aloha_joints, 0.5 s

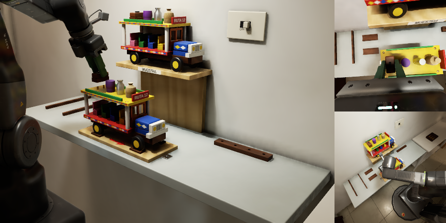R joints -34 -1 108 -17 54 42, 416 101 1003, 41 0 -91, -2 -100 0, 25. Torso joints 334. Base. Camera -253 -732 1222, 73 61 -32, 64 -77 1
[-0.588, -0.017, 1.887, -0.288, 0.937, 0.736, 0.23, 0.334, 0.000, 0.000, 0.000]

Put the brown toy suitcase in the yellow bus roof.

[-0.584, 0.008, 1.915, -0.287, 0.895, 0.745, 0.00, 0.334, 0.000, 0.000, 0.000]
